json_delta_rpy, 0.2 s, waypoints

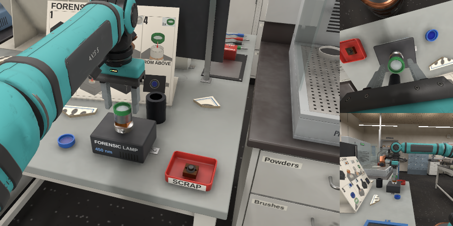R 598 282 128, 0 -1 -100, -38 92 -1, 60. Camera 156 -203 561, 65 50 -57, 62 -79 2

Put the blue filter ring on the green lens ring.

{"arm": {"position": {"x": -12.3, "y": 15.8, "z": 20.0}, "rotation": {"roll": 0.4, "pitch": 0.2, "yaw": 0.0}}}
